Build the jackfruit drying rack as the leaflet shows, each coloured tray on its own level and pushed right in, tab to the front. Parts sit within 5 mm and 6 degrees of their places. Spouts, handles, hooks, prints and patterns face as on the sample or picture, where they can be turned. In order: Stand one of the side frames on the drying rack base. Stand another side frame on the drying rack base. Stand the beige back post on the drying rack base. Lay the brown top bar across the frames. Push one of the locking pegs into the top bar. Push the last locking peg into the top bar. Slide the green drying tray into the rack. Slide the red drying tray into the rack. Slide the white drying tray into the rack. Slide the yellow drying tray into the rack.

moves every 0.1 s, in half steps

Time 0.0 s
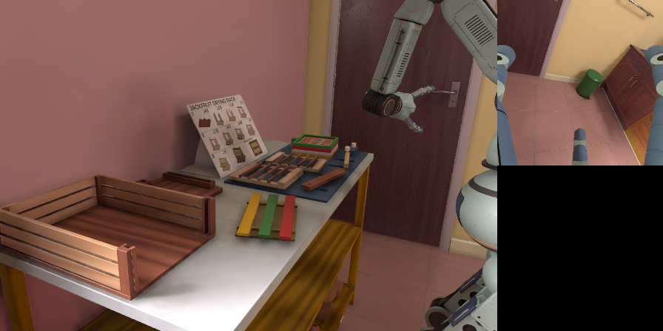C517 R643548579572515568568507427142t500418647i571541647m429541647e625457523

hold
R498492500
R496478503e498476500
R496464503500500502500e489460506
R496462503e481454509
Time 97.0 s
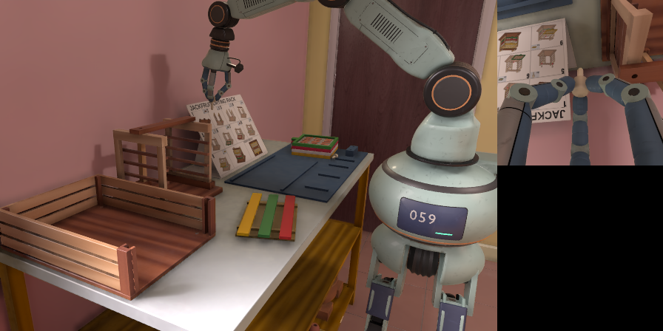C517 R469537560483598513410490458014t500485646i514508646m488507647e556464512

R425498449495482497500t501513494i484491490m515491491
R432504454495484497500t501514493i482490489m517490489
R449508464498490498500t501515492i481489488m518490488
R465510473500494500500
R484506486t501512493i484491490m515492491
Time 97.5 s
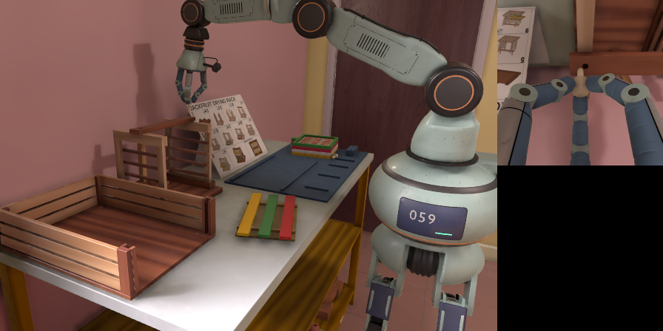C517 R453538549485598509415491448013t500485646i514507646m488507646e544482511

R495502497t501510495i486492492m512493493
Rt501510495
Rt501510495
Rt501510495
R498502500498498500500
R498506502
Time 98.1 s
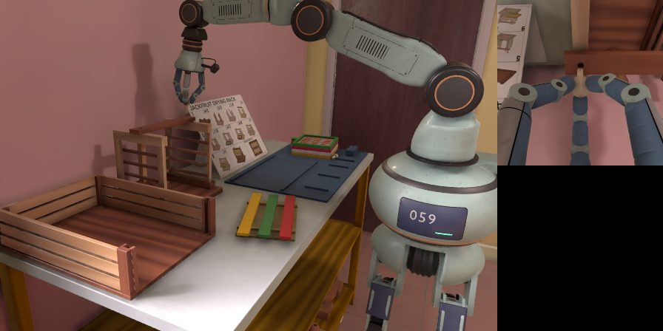C517 R452539548484598508416491447014t500485646i514507646m488507646e543483511

R496510503498500500500
R496512501498500500500
R498514500
R498514502
R500512502
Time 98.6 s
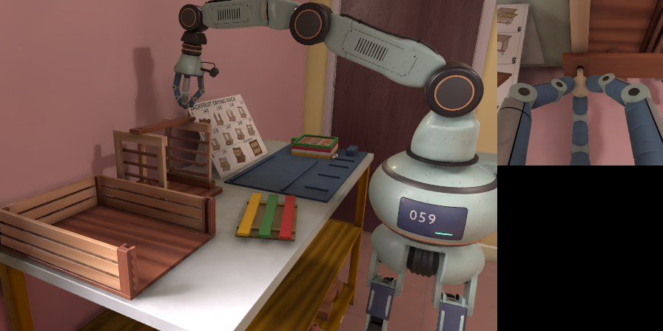C517 R452542549484598507416490447014t500485646i514507646m488507646e542485512

R500512500
R500512500
R498516502t501511495m513492493
R498518502t501512494i484491490m515491491
R498522500t501514493i482490489m517490490
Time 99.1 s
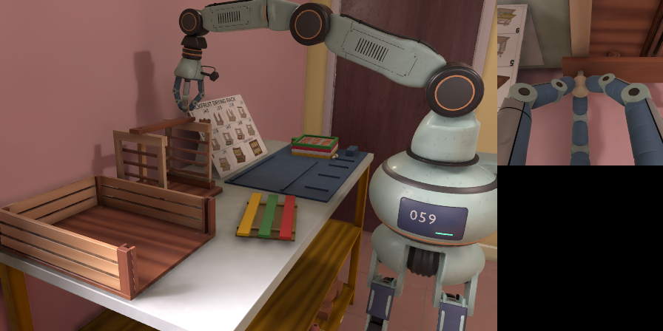C517 R452545549484598507416490447014t500485646i513507646m488507646e542485512

R500524500t501515493i481489489m518490489
R500526500t501515493
R500522500t501514493i482489489
R498518500
hold
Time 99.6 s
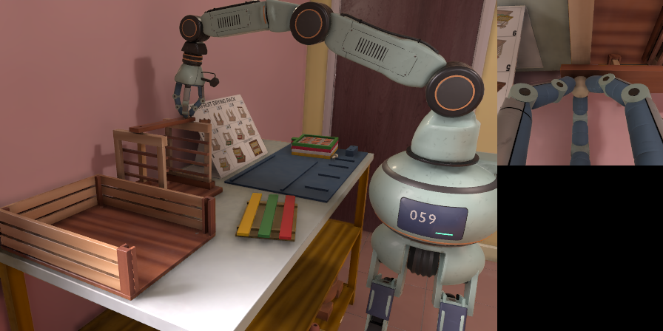C517 R452549549484598507416490447013t500486646i513508646m488507646e542485512

hold
R498510500
R498508498
R495506497
R495504495
R495504495
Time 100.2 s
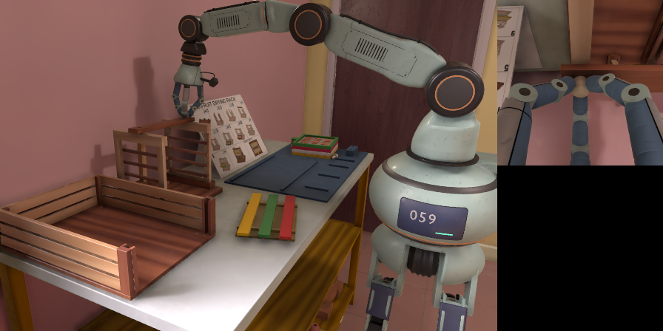C517 R451549548484598507416490447013t500486646i513507646m488507646e542486511

R495502495t501511495i486492492m514492493
Rt500504499i495497498m505497498
Rt500499500i501500500m499500500
R500502500t500497500i503501500m497501500
Rt500495500i504502500m496502500
Rt500492500i507504500m492505500
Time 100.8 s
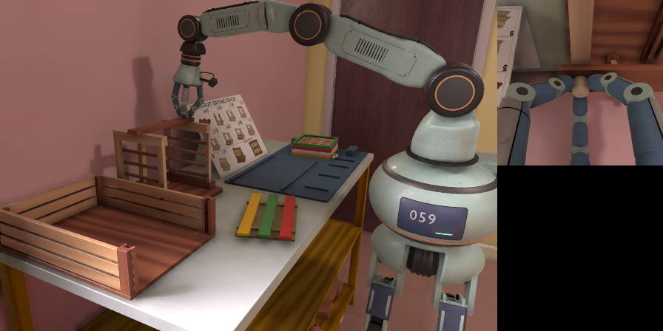C517 R451549547484598507416490447020t500482646i516509646m485508647e542486511

hold
Ri503502500m495503500
Rt500497500m498501500
Rt500499500
hold
R500498500
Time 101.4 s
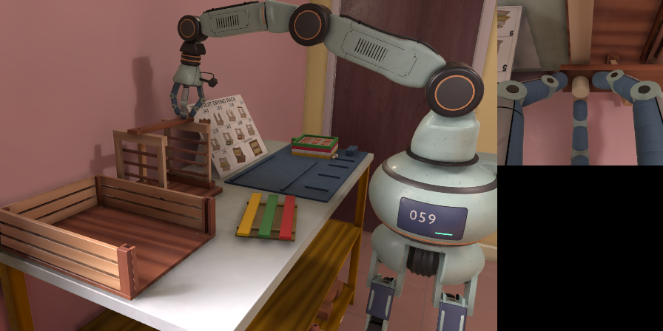C517 R451549547484598507416490447033t500475646i521512646m479512647e542486511

R500496500
R500494500
R500494500t500501500
R500492500
R500490500
